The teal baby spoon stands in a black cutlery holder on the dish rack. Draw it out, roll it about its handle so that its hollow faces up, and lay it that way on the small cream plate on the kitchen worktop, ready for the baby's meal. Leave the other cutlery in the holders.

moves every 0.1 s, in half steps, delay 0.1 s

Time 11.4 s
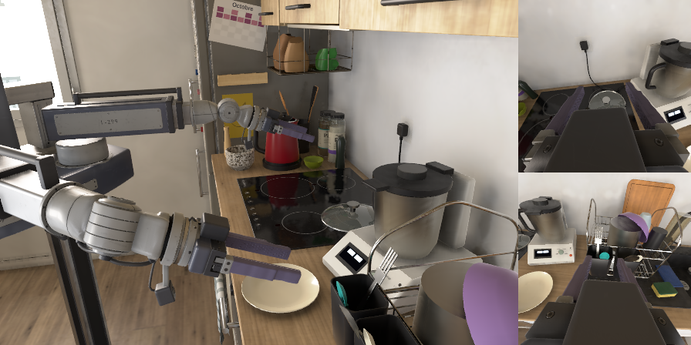C522 R509586369592537516517500401048e431561373 L534585531593535512513500401080e451561520

R498550499e500546500 L500550500e501546498
R500550500e500546500 L498548499e501546498
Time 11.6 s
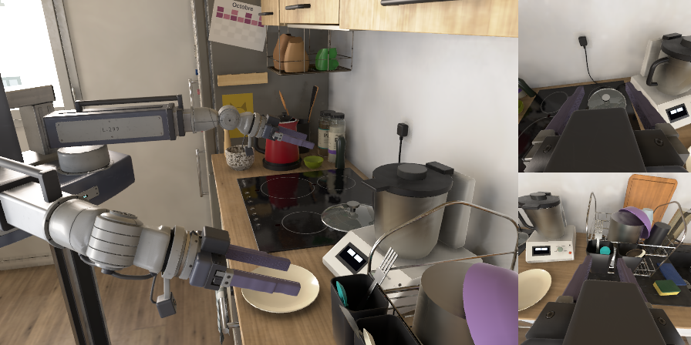C522 R509591369591537515517500401048e431566373 L534590531593536512513500401080e451566520

R500544500e500546500 L498544499e498546499
R498536499e498546499 L498536499e496546499
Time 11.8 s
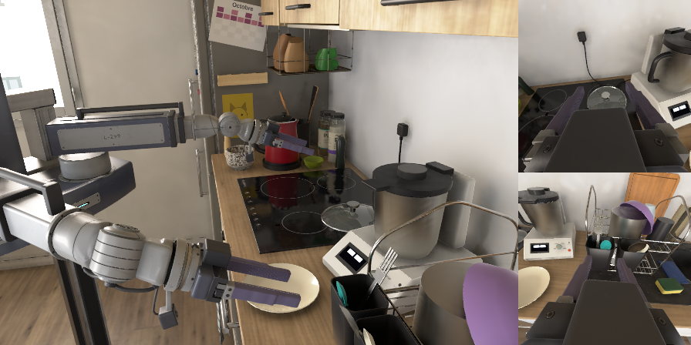C522 R509596369591537516517500401048e431571373 L534595531593535512513500401080e451571520

R498524499e498532499 L500524500e498532499
hold
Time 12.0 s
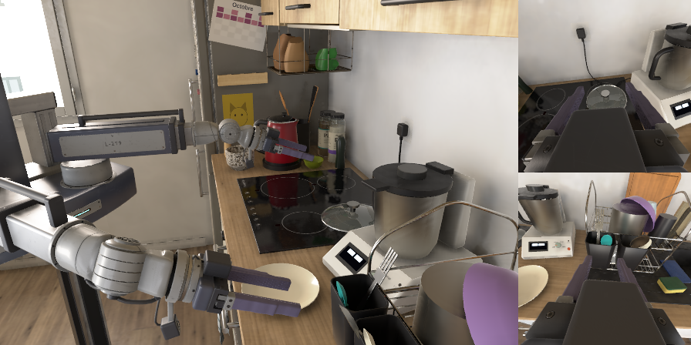C522 R509599369592536516517500401048e430576373 L534598531593534512513500401080e451576520

hold
hold
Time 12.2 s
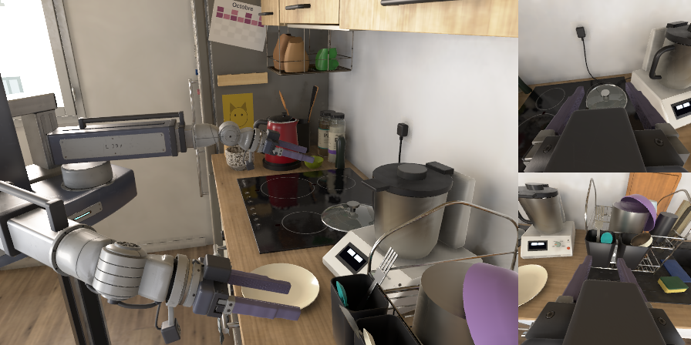C522 R509600369592536516517500401048e430578373 L534599531593534512513500401080e451578520

hold
R523500502
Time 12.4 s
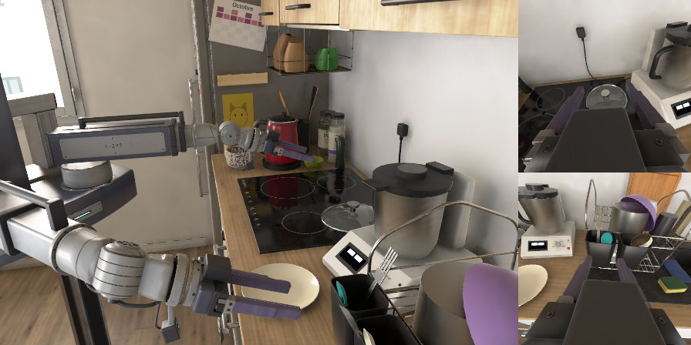C522 R509600369592536516517500401048e430577373 L534599531593534512513500401080e451577520

R549502506
R569502510
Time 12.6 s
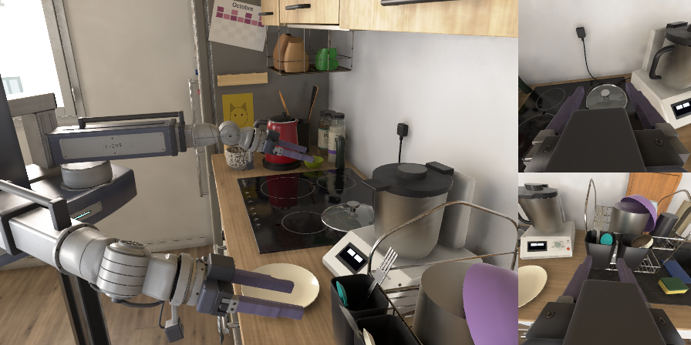C522 R512600369592536516517500401048e432577373 L534599531593534512513500401080e451577520

R573500511500500500500
R561500509
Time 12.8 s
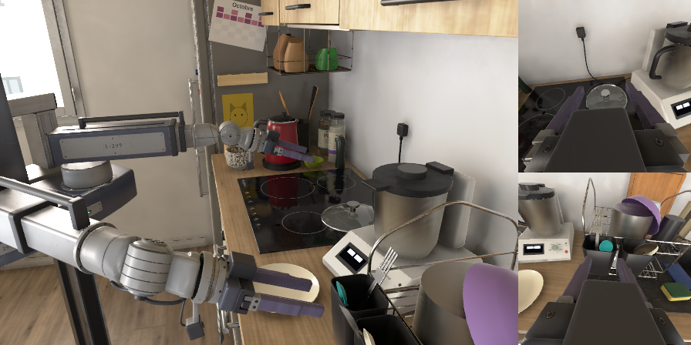C522 R519600370592536516517500401048e438577373 L534599531593534512513500401080e451577520

R545500507 L498498499
R528498505
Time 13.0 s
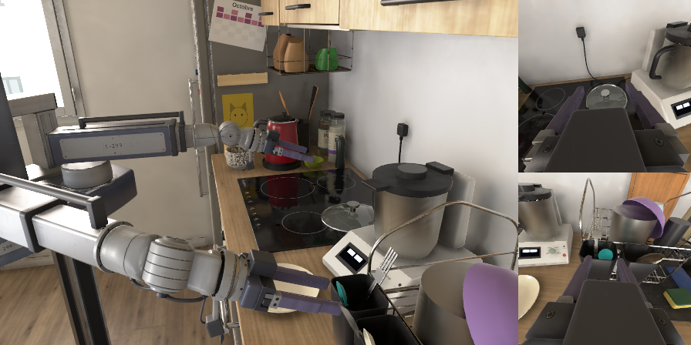C522 R526601371592537516517500401048e445577374 L534599531593534512513500401080e451577520

R516498502
R506498500
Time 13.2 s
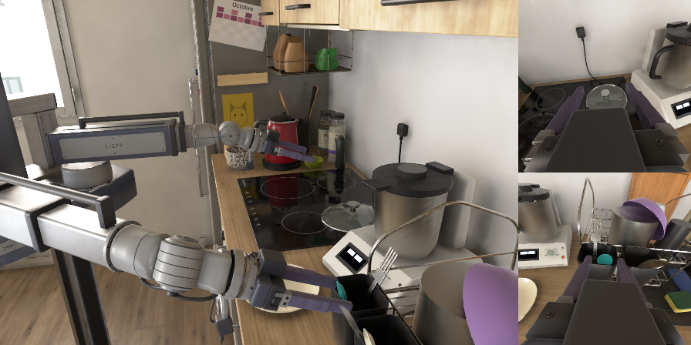C522 R528600372592537516517500401048e448577374 L534599531593534512513500401080e451577520

hold
R500498500500500500460
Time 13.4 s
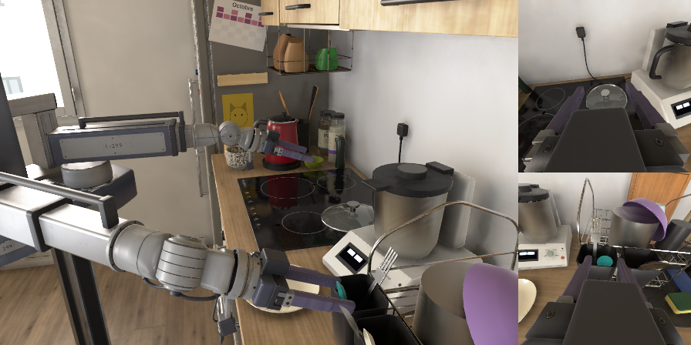C522 R529600372592537516517500401048e449577374 L534599531593534512513500401080e451577520

R500498500500500500460
R500498500500500500460
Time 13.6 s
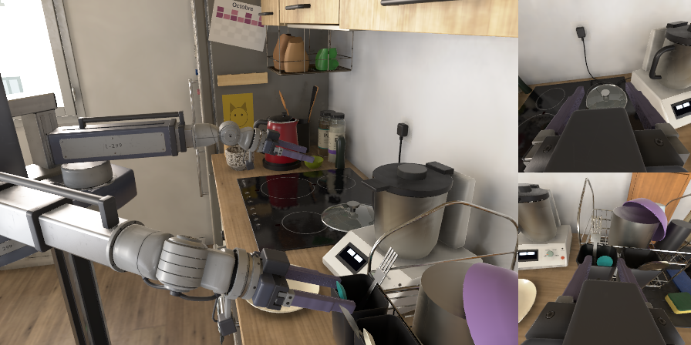C522 R529600372592537516517500401047e449577374 L534599531593534512513500401080e451577520

R498498499500500500460
R498498499500500500466
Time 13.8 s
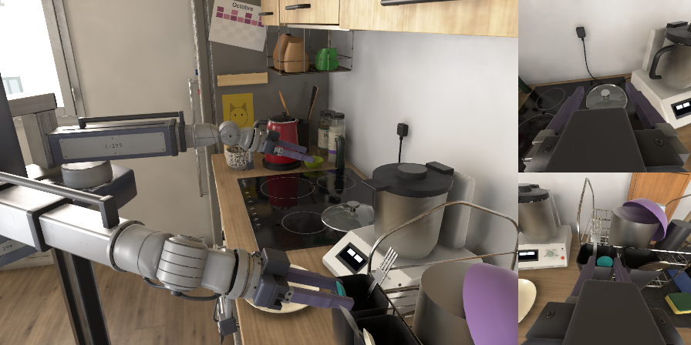C522 R529600372592537515517500401029e449577374 L534599531593534512513500401080e451577520

hold
hold
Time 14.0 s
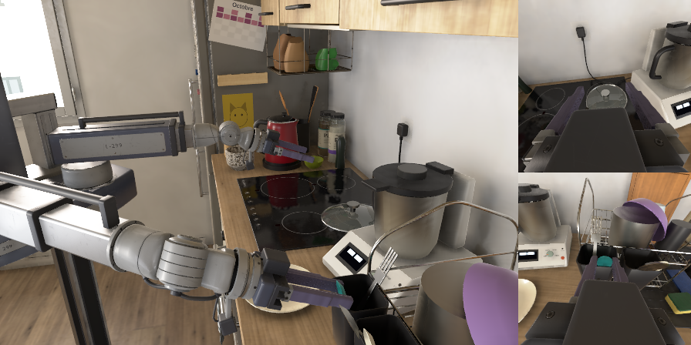C522 R529600372592537515517500401027e449577374 L534599531593534512513500401080e451577520

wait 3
R498494499 L498494499
R498484499e497488501 L498484499e501488498
R498470499e499474502 L498470499e501474498
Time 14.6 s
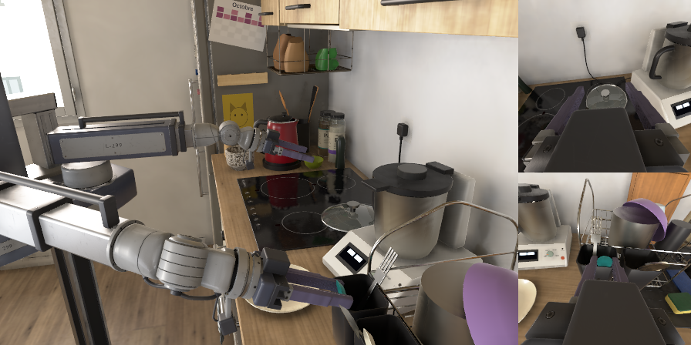C522 R529600372592537515517500401027e449577374 L534599531593534512513500401080e451577520

R498456499e497462501 L498456499e501462498
R498444499e497454501 L498444499e498454499
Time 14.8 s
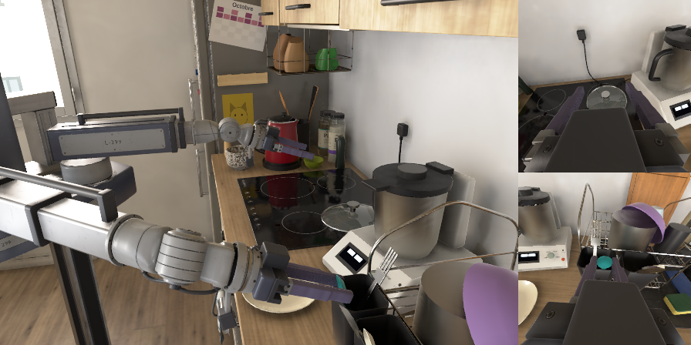C522 R529597372592537515517500401027e449575374 L534595531593534512513500401080e451575520

R498438499e496452500 L498436499e498452499
R498440499e497454501 L500440500e498454499
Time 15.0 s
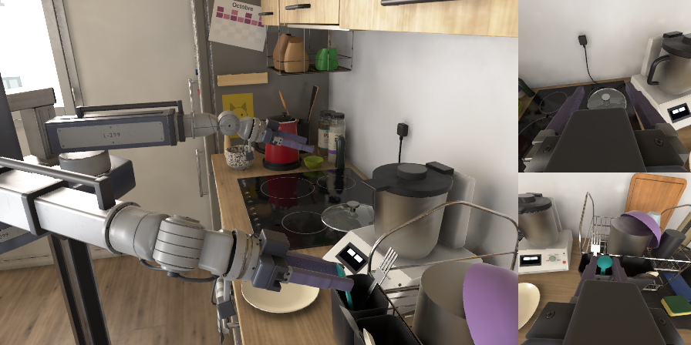C522 R529591372592536516517500401027e449570374 L534590531593533512513500401080e450570520

R498442499e497454501 L500444500e500454500
R500444500e499454502 L500446500e500454500
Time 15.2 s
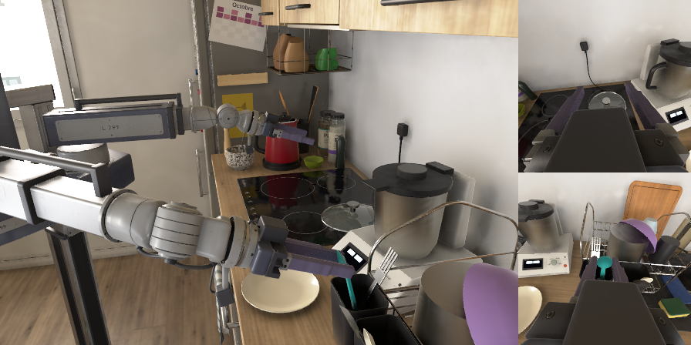C522 R529586372592535516517500401027e449565374 L534584531594533512513500401080e450565520

R500446500e499454502 L498446499e498454499
R498446499e499454502 L498444499e498454499
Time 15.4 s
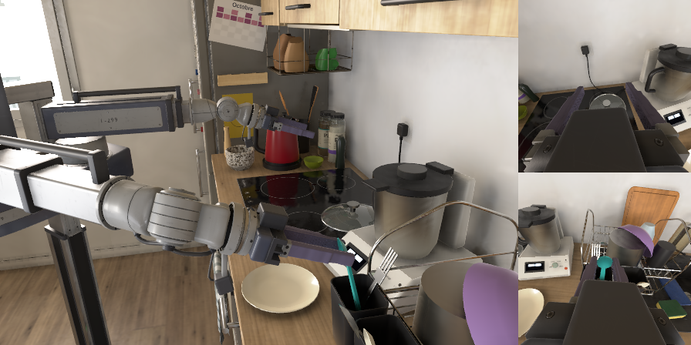C522 R529581372592535516517500401027e449560374 L534579531594533512513500401080e450560520

R498446499e497452501 L498444499e498452499
R498448499e500454500 L498448499e501454498
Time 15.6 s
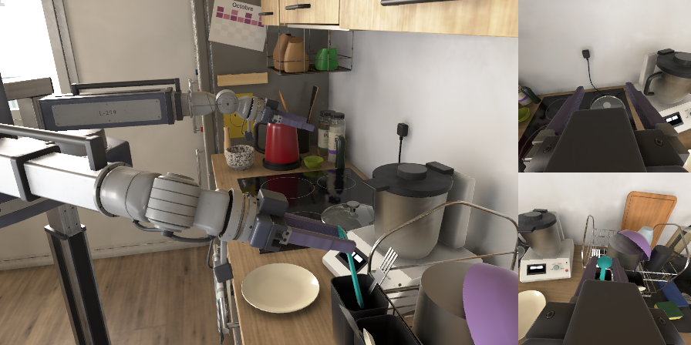C522 R529576372592535516517500401027e449555374 L534574531594532512513500401080e450555520

R498456499e502454501 L498456499e503454499
R498470499e502466501 L498470499e503466499
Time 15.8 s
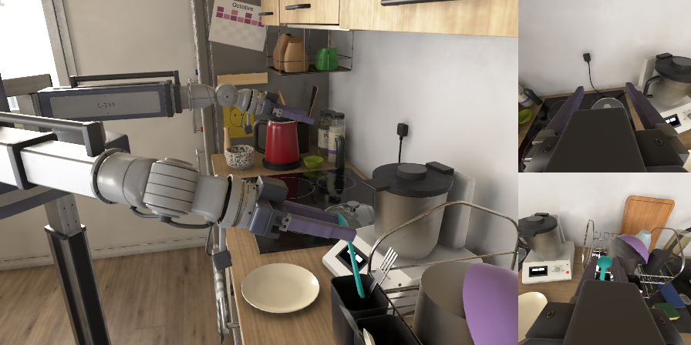C522 R529571372592535516517500401027e449550374 L534569531594533512513500401080e450550520

hold
hold
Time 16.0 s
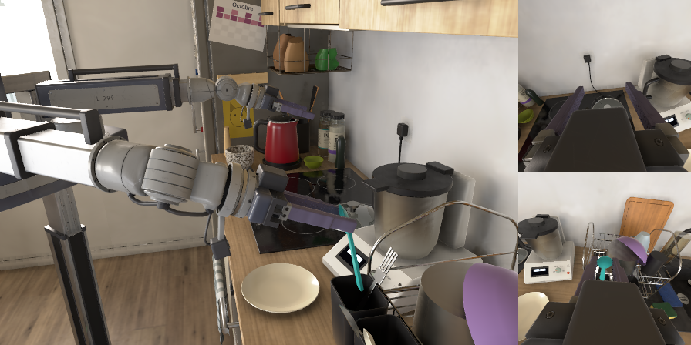C522 R529568372592537515517500401027e449545374 L534567531593534512513500401080e451545520

hold
hold
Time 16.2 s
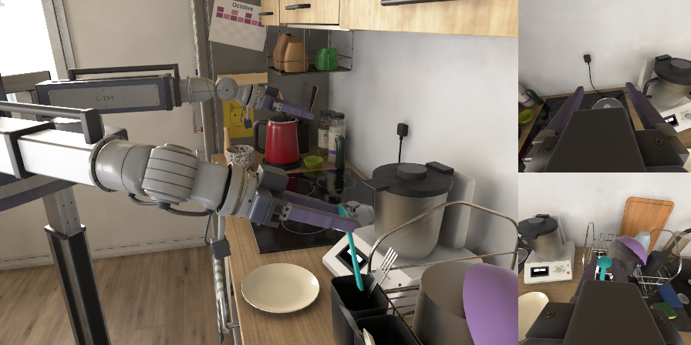C522 R529569372592537515517500401027e449545374 L534567531593534512513500401080e451545520

R491498529510504502500
R483498560520508503500
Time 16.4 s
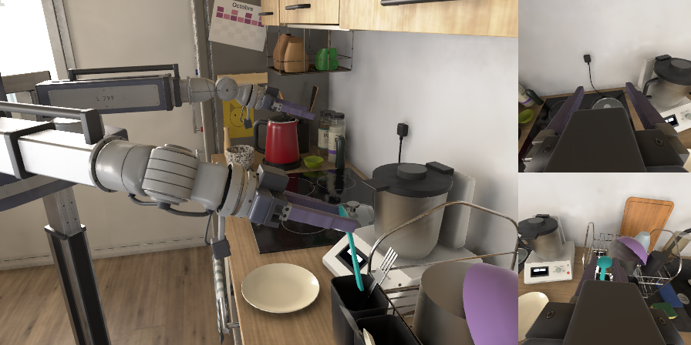C522 R529569372592537515516500401027e449545374 L534567531593534512513500401080e451545520

R474502589528510506500
R470506600531512510500
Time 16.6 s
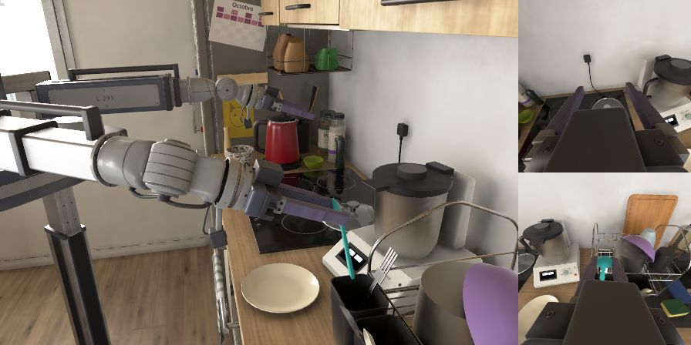C522 R527569380592537515513509401027e448545379 L534567531593534512513500401080e450545520

R466516605531514514500
R461524605531514519500
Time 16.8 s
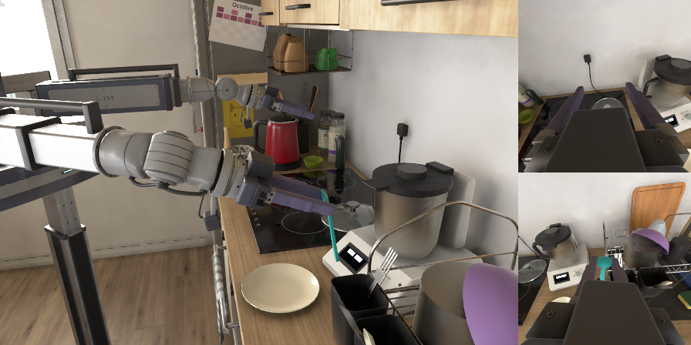C522 R524570391591539516508521402027e445545388 L534567531593534512513500401080e450545520

R459530600530514522500
R457534599529514524500
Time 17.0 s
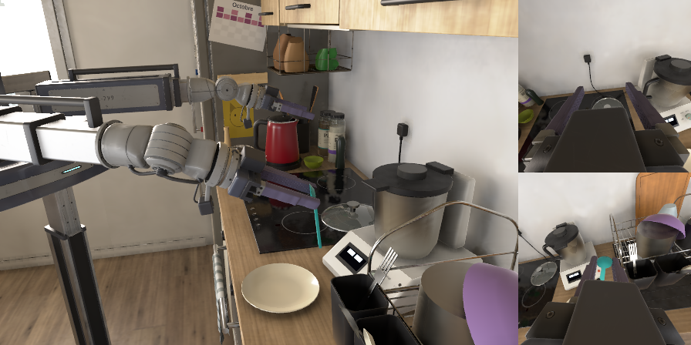C522 R520573401589543516501531405027e441545397 L534567531593534512513500401080e450545520

R458538597527516525500
R455540594526516527500
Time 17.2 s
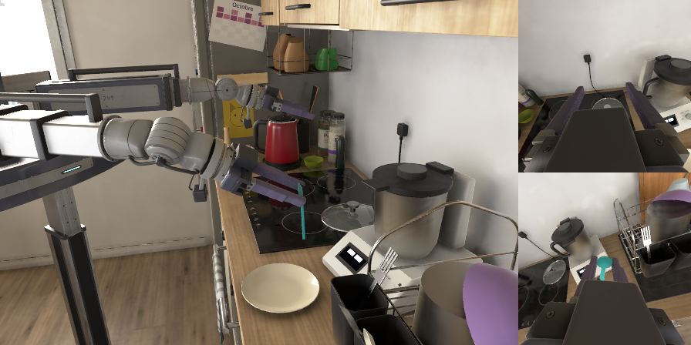C522 R516576411586549515493540409027e438545406 L534567531593534512513500401080e450545520

R453540593526516527500
R451538593524518526500
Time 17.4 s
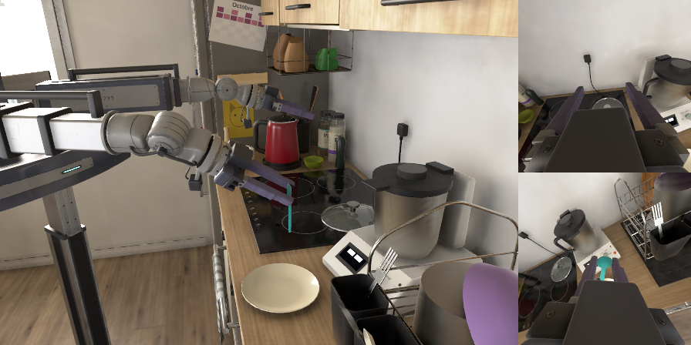C522 R511580421582556515484547413027e436545415 L534567531593534512513500401080e450545520

R449538592522520526500
R446536589522520526500
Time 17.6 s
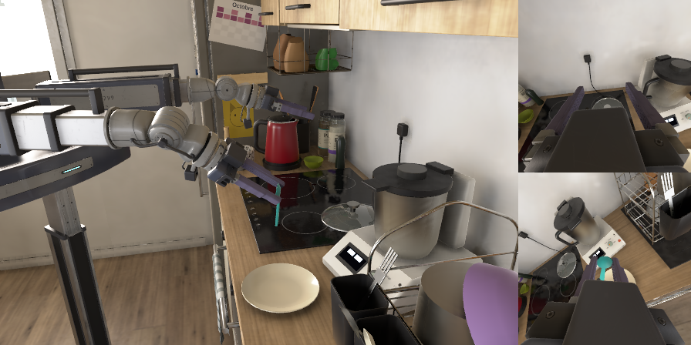C522 R506584431577562514474552419027e434545423 L534567531593534512513500401080e450545520

R450530579521518523500
R461522562521520519500
